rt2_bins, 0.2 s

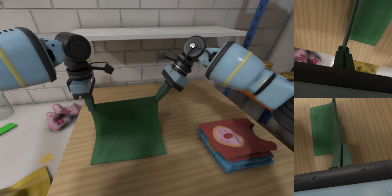R 629 -120 978, -2 56 -83, 100 5 1, 2. L 618 131 968, 2 1 -100, -100 -4 -2, 3. Base. Head -9 34. Camera 224 -13 1258, 82 -12 -57, -15 -99 0

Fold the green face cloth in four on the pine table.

0 117 128 127 128 119 128 255 118 128 127 128 118 128 244 128 128 128 128 128
